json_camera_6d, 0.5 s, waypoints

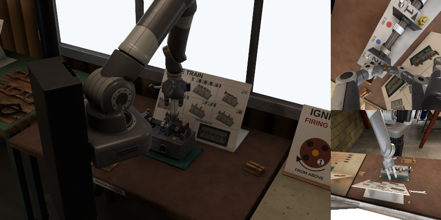R 36 31 1763, 0 91 41, 0 -41 91, 6, tips 0 -18 157, 30 123 159, 0 12 160, -30 120 161. Base. Camera 1078, 0 -86 -51
{"arm": {"position": [0.036, 0.031, 1.763], "rotation": [-1.000, 0.000, 0.001, 0.001, -0.415, 0.910], "gripper": 0.006, "thumb": [0.000, -0.018, 0.157], "index": [0.030, 0.123, 0.159], "middle": [0.000, 0.012, 0.160], "ring": [-0.030, 0.120, 0.161]}, "base": [0.000, 0.000, 0.000]}

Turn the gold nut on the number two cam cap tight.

{"arm": {"position": [0.039, 0.032, 1.762], "rotation": [-0.671, -0.374, 0.640, 0.738, -0.247, 0.628], "gripper": 0.000, "thumb": [0.000, -0.013, 0.155], "index": [0.030, 0.107, 0.169], "middle": [0.000, 0.007, 0.157], "ring": [-0.030, 0.114, 0.166]}, "base": [0.000, 0.000, 0.000]}
